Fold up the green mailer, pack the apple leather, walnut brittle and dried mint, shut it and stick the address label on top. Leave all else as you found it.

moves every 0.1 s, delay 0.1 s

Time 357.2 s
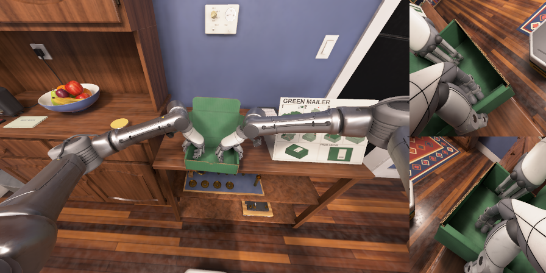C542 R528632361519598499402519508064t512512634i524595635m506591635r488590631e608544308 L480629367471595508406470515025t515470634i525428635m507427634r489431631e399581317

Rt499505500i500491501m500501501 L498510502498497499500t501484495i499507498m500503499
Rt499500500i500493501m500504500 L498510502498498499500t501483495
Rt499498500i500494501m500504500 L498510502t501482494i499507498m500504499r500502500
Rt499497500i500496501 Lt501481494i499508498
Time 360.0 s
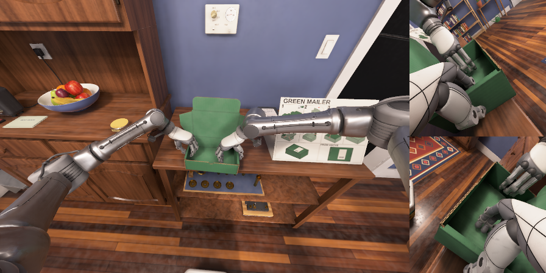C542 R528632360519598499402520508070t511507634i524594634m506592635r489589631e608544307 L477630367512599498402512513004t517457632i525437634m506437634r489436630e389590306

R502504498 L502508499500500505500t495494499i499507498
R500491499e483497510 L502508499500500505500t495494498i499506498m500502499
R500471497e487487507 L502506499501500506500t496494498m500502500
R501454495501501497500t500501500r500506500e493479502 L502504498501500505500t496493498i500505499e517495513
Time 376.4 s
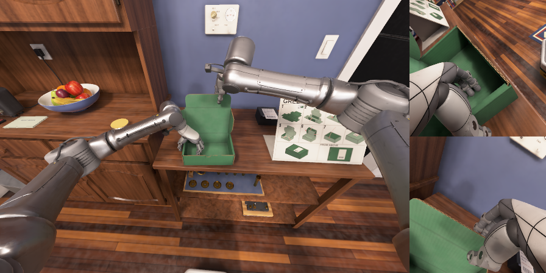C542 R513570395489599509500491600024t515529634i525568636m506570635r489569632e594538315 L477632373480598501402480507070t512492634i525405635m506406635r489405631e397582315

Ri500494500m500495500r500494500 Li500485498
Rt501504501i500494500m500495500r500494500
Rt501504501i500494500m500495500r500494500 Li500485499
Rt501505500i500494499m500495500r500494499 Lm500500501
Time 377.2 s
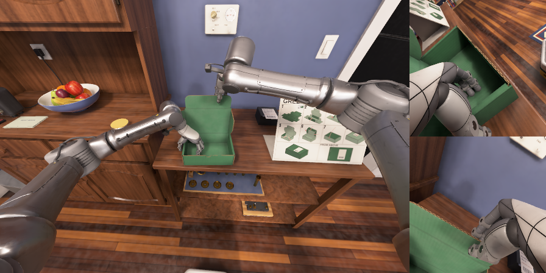C542 R513570395489599509500491600002t516538635i525556635m506557636r489556631e594538315 L477632373480598501402480507070t512492634i525405636m506406636r489405631e398582315

Rt501509496i498494498m500499498 Li499486498
Rt501512495i498493497m500498498r500498499
Rt501511496r500497499 L498517498
Rt501511497m500498500
Rt500511497
R501501500t500511497 Li498487498
Rt500511497 Li498487498
Rt500511497 Li498487499
R501501499t500511497 Lm501499501
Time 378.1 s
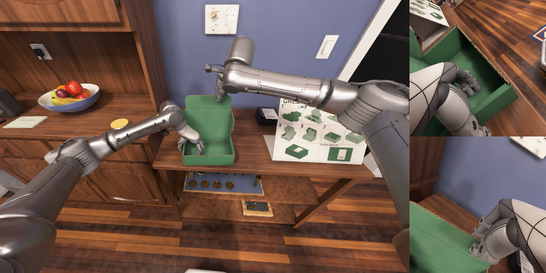C542 R513570395489599509500491600000t517540634i525555635m507556635r488555632e594538315 L478632373480598501402480507070t512492634i525405635m506407635r489405631e398582315

Rt500511496m500498499
R501501499501500500500t500511496r500497499 Li498488500
R501502498506500500500t500511496
R501503496511500500500t500510497 Li497488500
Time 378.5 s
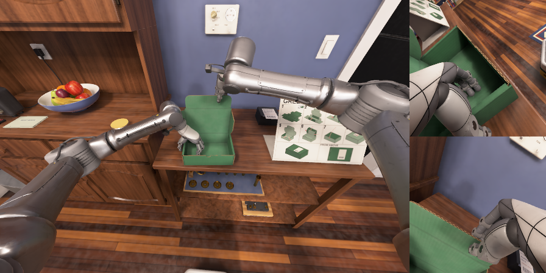C542 R513570395489599510500490599000t517540634i525555635m507556635r488555632e595539315 L478632373480598501402480507070t512492634i525405635m506406635r489405631e398582315

R501503494514500500500t500510497i499494498
R501504493515500500500t500510497r501496498 Li497489499
R501506495515500500500t500511497
R501507496514500500500t500510497
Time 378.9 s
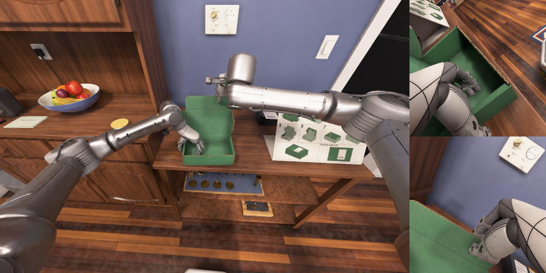C542 R513570393489595530500470595000t517540634i525555635m507556635r489555632e599544313 L477632373480598501402480507070t512492634i525405636m507406636r489405631e398582316

R501509497513500500500t500510497 Lm500499500
R500510498513500500500t500510496i498493497
R500511498513500500500t500510496e498524500 Li498490499
R501513498513500500500t499509497i498492497e499524499 Li499490499
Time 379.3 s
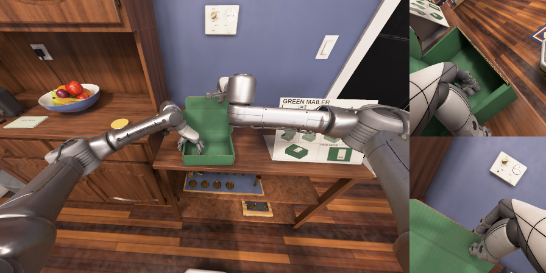C542 R513571393489587549499451587000t517541634i525556636m507556635r489556632e601551312 L477632373480598501402480507070t512492634i524405636m507406636r489405631e398582316

R501516499515500500500t499509497m499497498e498531498 Lm500499500
R501519499516500500500t499508498e497536497 Li499490499
R500522499517500500500t501510497r499497499e496539496
R500523499518500500500e496537495
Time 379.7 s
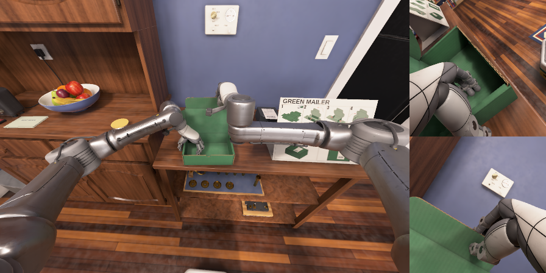C542 R513572392489576564499435576000t517542633i525557636m506557635r489556632e603560311 L477632373480598501402480507070t512492634i524405635m507406635r489405631e398582316

R500522500517500500500e495535495
R500522501515500500500t500508498i498491497r500496498e494532495
R500523502514500501500t500508498m500496499e492530496 Li500491500
R500522502515500501500e492527496 Lm500498501
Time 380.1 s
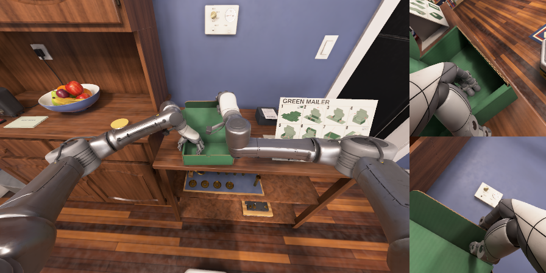C542 R513577392489556582499417556000t518544633i526558636m506558635r488558632e603571308 L477632373480598501402480507070t512492634i524406635m507407635r489405631e398582316

R500524502516500500500
R499528503517501500500 Lm499498501
R499530503516500500500t500506498m500494497r501495498
R499528503514500500500
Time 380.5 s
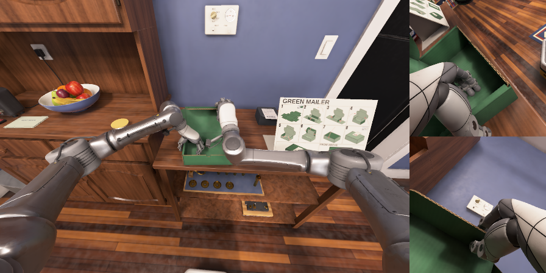C542 R513582392490534593500406534000t518545633i526560637m507560637r488560633e602581306 L477632373480598501402480507070t512492634i524406635m507407635r489405631e398582316

R499521503508500500500 Lm499497500
R499515502 Lm499497500
R499506498493499500500e498497503 Li500491501m499497501
R499499493487499500500e503490503
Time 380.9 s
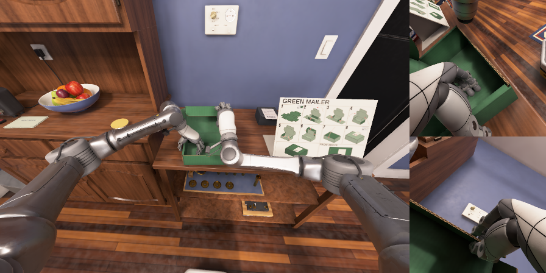C542 R513585393490522597500403522002t518544633i527562638m507563638r489563634e599587305 L477632373480598501402480507070t512492634i524406635m506406635r489405631e398582316

R499494490483500500500 Lm500497501
R499490489483500500500t500506498i498490496m499493497r500495498 Li500491500
R499486490482500500500t500503499i499497499m500498499r500499500
R499483490481500500500t500501500i500503501m500503501r500503501
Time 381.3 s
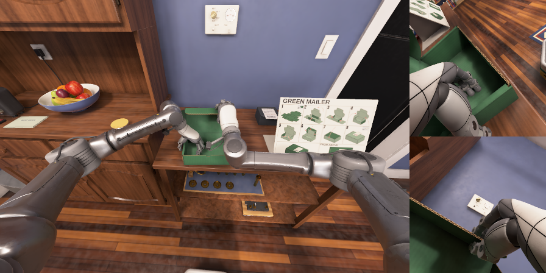C542 R513581388489542590500410543000t517543634i526559636m507560636r489559632e603582304 L478632373480598501402480507070t512492634i525406636m506406636r489405631e398582316

R499488492487500499500i500504501 Lm500498500
Rt500500499m500504501r500503500 Li499491499
R499501499498500500500t500499500i500502500m500503500r500503500
R499501499t499497500i500503500m500504500r500504500 Li499492499
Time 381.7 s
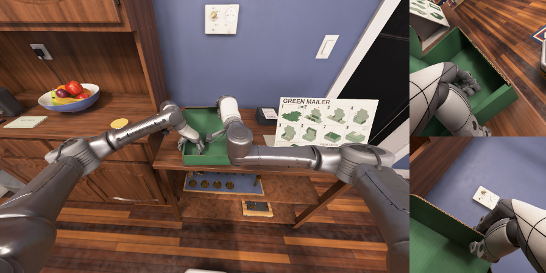C542 R513577385489555583500417556003t517544633i526562637m507564637r489563633e604576305 L478632373480598501402480507070t512492634i525406636m506405635r489405631e398582316

R499496490500500500500t499493500i500506499m500506499r500507499e498497502 Lm501499500
R500491479t498489501i499510499m500507499r500508499e500496501
R500487473t498486501i499510499m500507499r500509498e502496500 Lm501499501
R499487474t498488501i499508499m500506499r500507499e501498500
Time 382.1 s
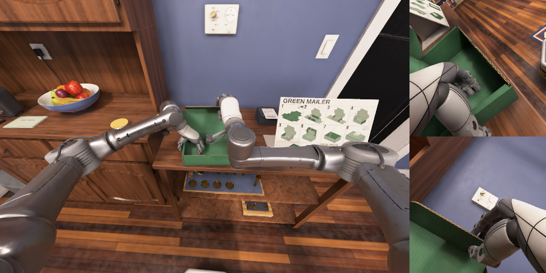C542 R513574379489556582500417556019t516535634i525570636m507570636r489571632e605575305 L478632373480598501402480507070t512492634i525406635m506406635r489405631e398582316

R499492483t499493500i500503499r500504499e500500500
R499498493t500498500r500501500e499499501
Re499499501
hold
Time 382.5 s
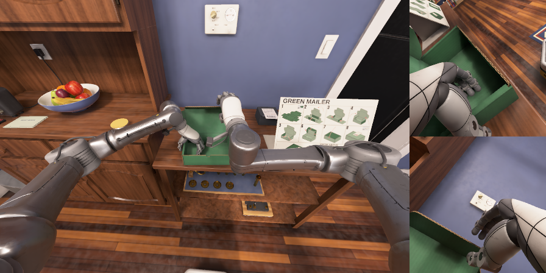C542 R513571373489555582500417556033t515526634i525575635m507575635r489576631e606574305 L478632373480598501402480506070t512492634i525406635m506406635r489405631e398582316

Li498492500
hold
R499502500
R498502500
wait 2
R499502500
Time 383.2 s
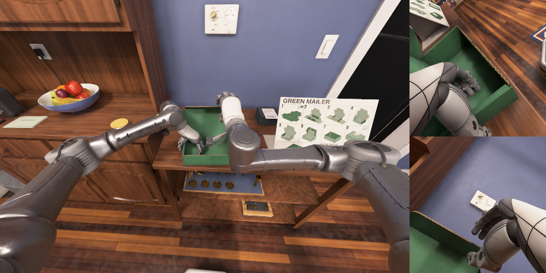C542 R513571373489556582500417556032t515526634i525575635m507575635r489576631e605574305 L478632373480598501402480507070t512492634i525406635m506406635r489405631e397582316

hold
R498506497496500500500t501504500i500497500m500497500r500497500 L498512499
R497515493489499500500t501505500i500495500m500495500r500495500 L500502499
R496522489484499501500m500495500r500495500 L501487499t500502500i498489500m501496502r500498500
R496524486481499501500t500503500i500499500m499499500 L500467498t500503500
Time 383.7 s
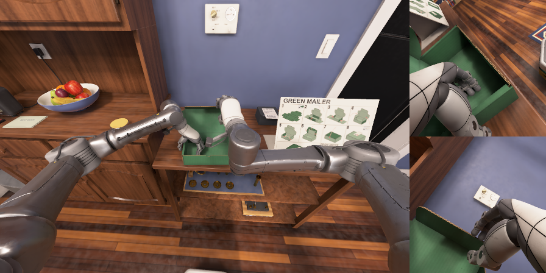C542 R512575371488564576500423564025t515530634i525571635m507572635r489572631e605574305 L478631372478598501403478507072t512492634i524402636m507405636r489405631e398581315

R496523485481498501500t500499500i500499500m500499500e500499500 L498455496501497500500i500501500m500499500r500498500
R495525487481498501500t500501500i500499500m500499500e500498500 L495461495500493495500i501507500
R495527492481499501500t500506498i499496499m500497499e499498501 L492474497499489490500m499501498
R496529496481499501500t500501500i500499500m500499500 L488482498498487487500i501504500
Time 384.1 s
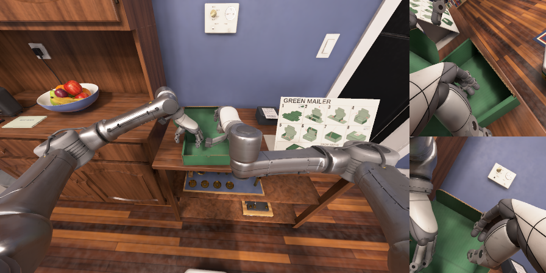C542 R511585366485579559499440580023t515531634i525570635m507570635r489570631e605574304 L476617371480598500402480502077t511495634i524400635m507403636r489403631e395575316

R496529499481498501500 L484486499498486487500
R496529501481498501500 L483488498498486487500
R497529503481499501500 L481491497498486487500
R497529505481499501500 L480493497498486486500
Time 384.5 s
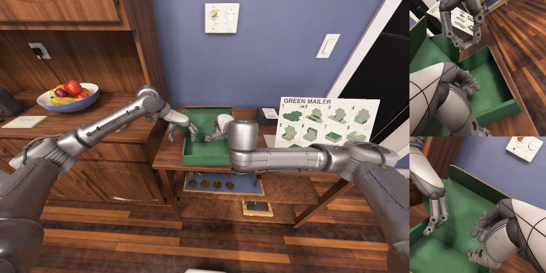C542 R509597365483592535498464593020t516532634i525569635m507569635r489570631e605575304 L472610371498600496401497483075t511495634i525403635m506403635r489403631e385577308

R497529506481498501500e492498505 L479494497498487486500
R496529508481498501500e490497507 L479494497498487487500
R496529509481499501500 L479495497498486487500
R496529510481499501500 L479495497498486487500
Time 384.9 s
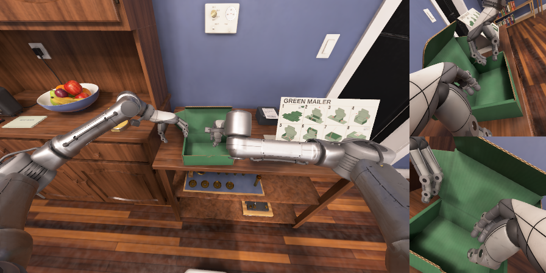C542 R508611367481598504496495600021t516532634i525569635m507569635r489570631e603573306 L463606370520598495409517462075t511495634i525403635m506403635r489403631e374580298

R496530511484499501500 L479495497499486487500
R495536511489499501500 L480495496499486487500
R496539508494500501500 L477497499498488488500
R498536503498500500500e484518501 L473500506497491492500e500505497
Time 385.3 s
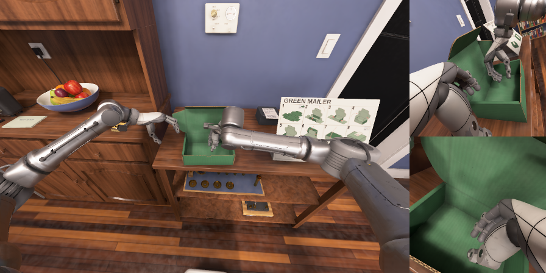C542 R506624372480596483495516599021t516532634i525569635m507569635r489570631e598575308 L456603369539592499423532445075t511495634i525403635m506403635r489403631e365584285

R501528499500500500500 L473503510495491494500
R503518497 L480504507493489494500
R504513495 L486504502492487493500
R504516493m500502501 L489504501491486492500
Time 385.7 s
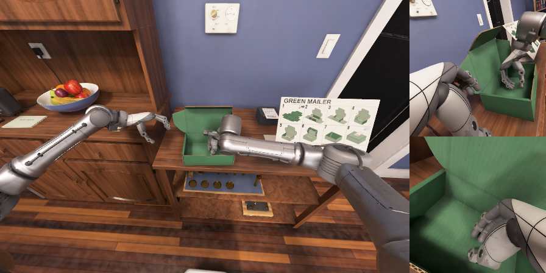C542 R505633373479596483495516598020t516532634i525569635m507568635r489569631e596580307 L447604372547588498433534434075t511495634i525403635m506403635r489403631e361584279

R505518493r500502501 L491504503491486492500
Rm499503502 L494503506491486492500
Rr499502502 L498503508491486493500
Rm499504503r499503503 L503502510491486493500
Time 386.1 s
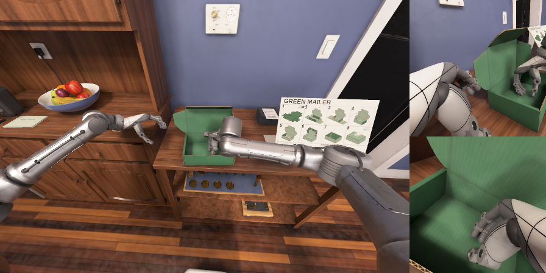C542 R506633373480597485494514599020t515532634i525569635m507567633r490568629e597581307 L443605375559581497454530417075t511495634i525403635m506403635r489403631e360586275

L507502511491486492500
Rm499505504r498504504 L509502511492486492500
Rm500506504r498505504 L509501511492486492500
Ri500501500m500507504r498505504 L509500511491486492500
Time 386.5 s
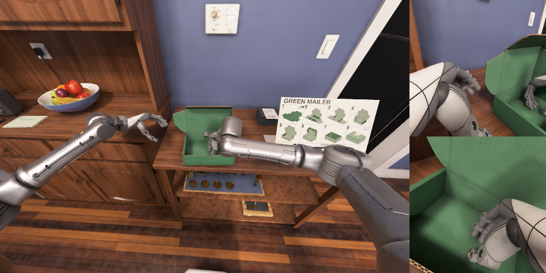C542 R506633373480597485494514599019t515532634i525569635m506566633r489567629e597581307 L446605380568574499474523406075t511495634i525403635m506403635r489403631e362590276

Rm500508505r498506504 L510501511491485492500
Rm500509505r498507504 L510501512491485492500
Rm500510505r498508504 L512501511491486492500
Rm500511505r498509504 L515500510491486492500
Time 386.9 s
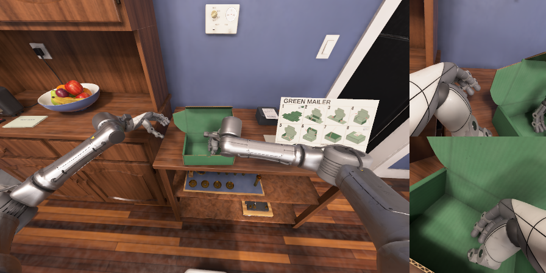C542 R506633373480597485494514599020t515532634i525570635m506566634r489567630e597581308 L449605385576565505497511401075t511495634i525403635m506403635r489403631e367596278

Rr499510505 L522500506492488494500
Rm500512506 L532499501494491495500
Rr499511505 L531500493497494496500
Rm501513506 L518502484499497495500
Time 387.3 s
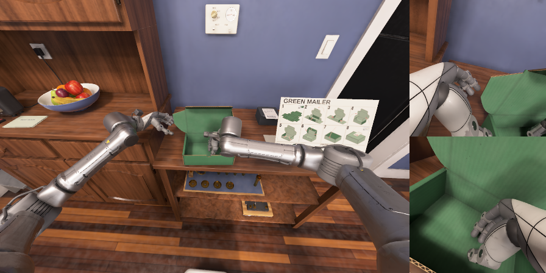C542 R506633373481597485494514599020t515532634i525570635m506567634r488567630e597581308 L458604388580559510511501401075t511495634i525403635m506403635r489403631e375605282

R503518495r499512504 L506503475501499493500
Rm500514506 L504505468501498492500
Rr498513504 L509507468501496492500
Rm500515506 L517508473501496492500
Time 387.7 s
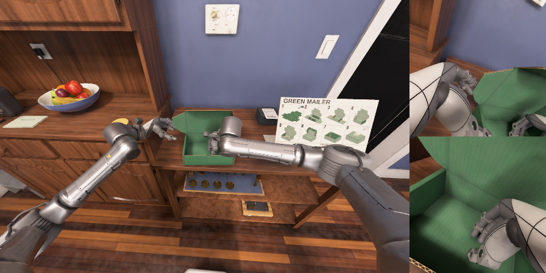C542 R506633373481597485495514599020t515532634i525570635m506567634r489567631e597581308 L462604379584552513516500401076t511495634i525402635m506402635r489403631e378613275

Rr498514504 L524505481501495493500i500503500m501503500
Rm501516506 L529502489501495496500m501503501
Rr499515504 L531500497501494499500i500505501m500501501
Rm501516506 L531499504500492500500i501505501
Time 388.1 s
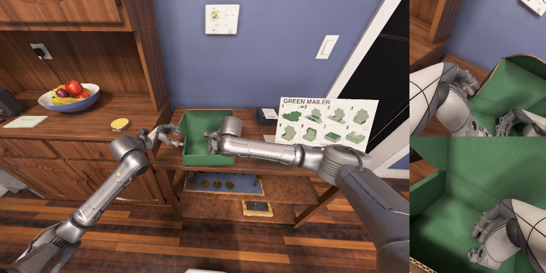C542 R506633373481597485495514599020t515532634i525570635m506568635r488568631e597581308 L471605371587544522525500403076t511495634i524401635m507404635r489403631e388626267

Rm501517506r499515504 L529499509500491500500
Rr498516504 L527500512500491500500
L523501514500492501500i501503500
Rm500518506 L520500516500493501500
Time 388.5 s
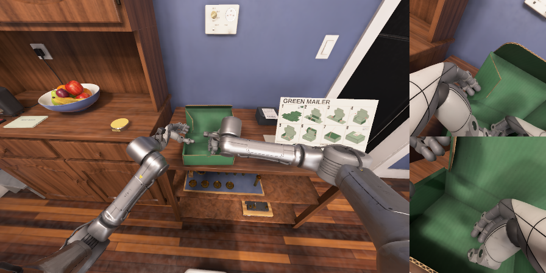C542 R506633373481597485495514599021t516532634i525570635m507568635r489568631e596581308 L481604375584543534538500408074t511495634i525405636m506404636r489403631e405634271

Rr498517504 L517501517500494501500i501501500e527497522
L513502516500495500500
L508502513500496500500i500498500
Rm501518506r498517504 L504502510i500497500
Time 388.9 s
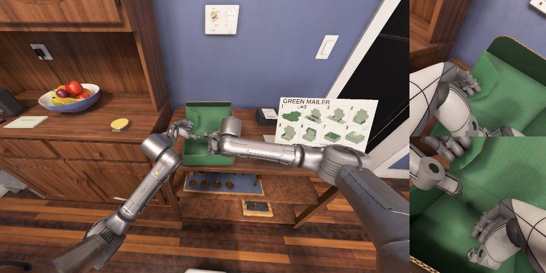C542 R506633373480597485495514599021t516532634i525570635m506569635r489569631e596581308 L486604382580543541546500411073t511495634i525407636m506404636r489403631e416635275

L502502507
Rr498517504 L501502504i500496499
Rm501519506 L496501493500503501500i500495499
Rr498518504 L487501475500508501500
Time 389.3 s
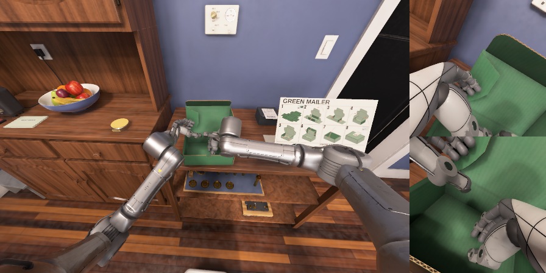C542 R506633373480597485495514599021t516532634i525570635m506569635r489569631e596581308 L486604383580543542547500412073t511495634i525407635m506404636r489403631e418635277

L477500468499511501500i500495500
L472499477498511503500
Rr498518504 L472498489497509506500e452474509
L472497494497508507500i500502500
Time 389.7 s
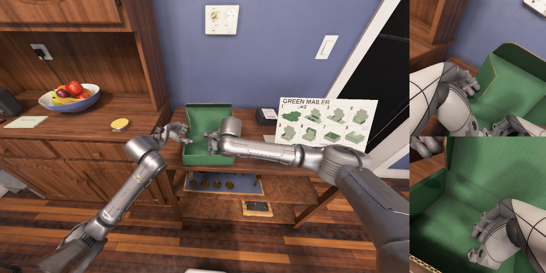C542 R506633373480597485495514599021t516532634i525570635m507569635r489570631e596581309 L477603373583546531534500406076t511495634i525401635m506404636r489403631e404633271

L477497496498507506500
Rm500519506 L488500498
Rr498518504 L497501500
L501502500499500501500
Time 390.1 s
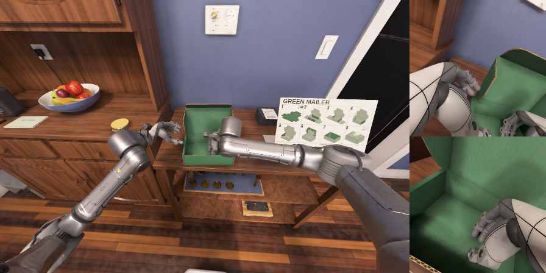C542 R506633373480597485495514599021t516532634i525570635m506569635r489570631e596581309 L469602371582552523528500404075t511495634i525403635m506404636r489403631e389624272

hold
hold
R500508499m501520506 L487498498503504506500
R498495501r498519504 L473493496507508511500
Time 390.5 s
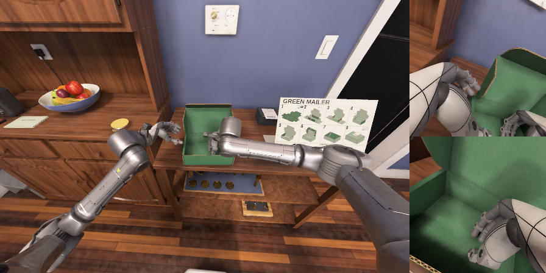C542 R506633373480597485495514599021t515532634i525570635m506570635r489570631e596581308 L469602371581553523527500404075t511495634i525403635m506404636r489403631e388624272

R497476500m501519506 L464490494508511514500
R499458494t500498500i500501500m500513502r500511501e498476509 L464489492508511514500
R504447485t499495500i500505500m500497498r501496498 L465487488508510514500
R510450476500499500500t499491500i500508500m499492495r502494498 L467486485509510514500
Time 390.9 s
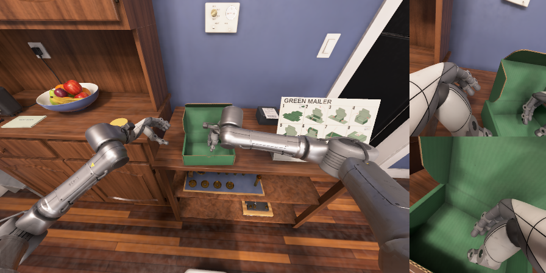C542 R505623371480596483495517599031t515532634i525570635m507589641r487589635e597575308 L456599368574565519513513402075t511495634i525403635m506404636r489403631e371610267

R517458469501496498500t498489500i500510500m500494495r501496497 L468487484508511514500
R524465466503492497500t498489500i500511500m500501497r501501498 L469488483508511514500
R533470471504491496500t498489500i500511500m500507499r500506498 L470487481508510513500
R542473479504491496500t498489500i500511500m500510500r500509499 L471487479508510513500
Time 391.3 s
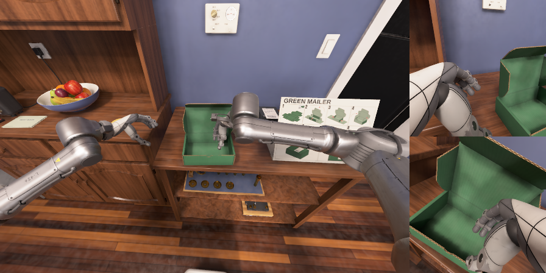C542 R513604360483597486489513599048t513519634i525583635m507584636r489585632e606565306 L440593361561578517492528404075t511495634i525403635m506404636r489403631e356592259

R548477488504491496500t498489500i500511500m500511500r500511500e534480477 L471488478508510514500
R551479494504490496500t499491500i500508500m500508500r500508500e534479474 L472489479507509513500
R552480498504490495500 L482493486504506508500
R551479501504491495500 L492499493
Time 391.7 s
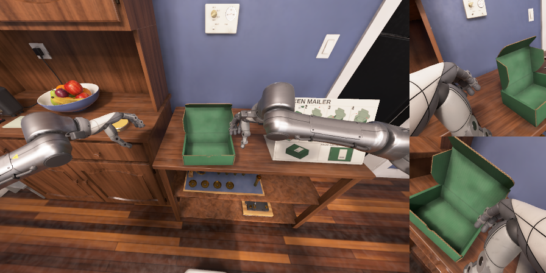C542 R533594356490599491477507597073t511507634i525595635m507595636r489596631e623555295 L429588354548586519473535410075t511495634i525403635m506404636r489403631e345571247

R550479507504491496500
R548478512505491496500
R545476517505491496500
R539477519505492497500
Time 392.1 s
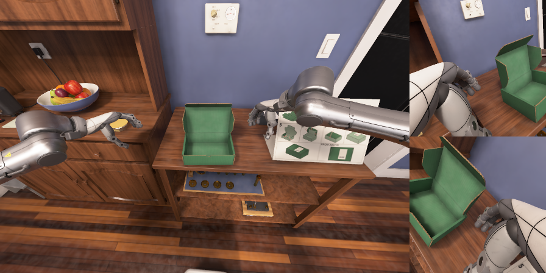C542 R553584360497600497464502593075t511505634i525596635m507596636r488597631e634547282 L428588353547586518472534410075t511495634i525403635m506404636r489403631e344567246

R524485513503495498500
hold
R501500500
hold
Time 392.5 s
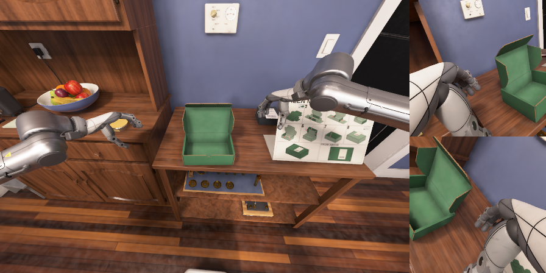C542 R562579365500600500458500591075t511505634i525596635m507596636r488597631e637542277 L428588353547586518472534410075t511495634i525403635m506404636r489403631e344567246

hold
hold
R501500497 L498500497
R501499497 L497499496
R501499497
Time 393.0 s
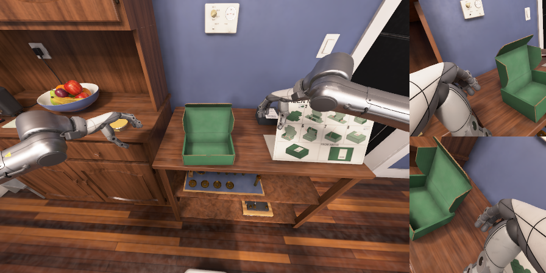C542 R562579365500600500459500591075t511505634i525596635m507596636r488597631e637542277 L428588353547586518472534410075t511495634i525403635m506404636r489403631e344567246

L498500496
hold
hold
L499500497
R501495498e492500514 L499495497e505504519
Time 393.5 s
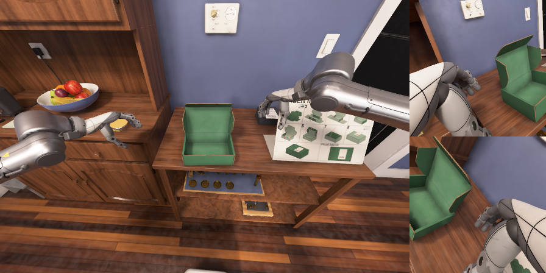C542 R562579365500600500459500591075t511505634i525596635m507596636r488597631e637542277 L428588353547586518472534410075t511495634i525403635m506404636r489403631e344567245

R501487498e492492513 L498487497e505496519
R500478498e491487514 L498479497e504488519
R500478498e491488515 L498478497e504487519
R500478499e491487515 L498478497e505487519
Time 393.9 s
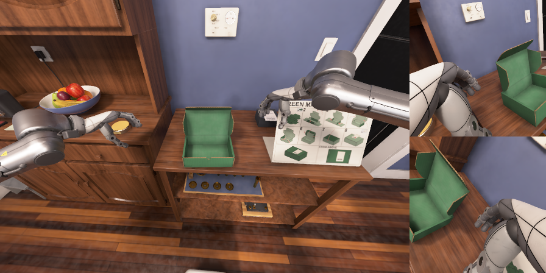C542 R562578365500600500459500591075t511505634i525596635m507596636r488597631e637541277 L428587353547586518472534410075t511495634i525403635m506404636r489403631e344566245

R501479499e491486515 L498478497e505486519
R501478499e491485515 L498478497e505486519
R501476498e491484515 L498477497e505485519
R500476498e491484515 L498477497e505486519
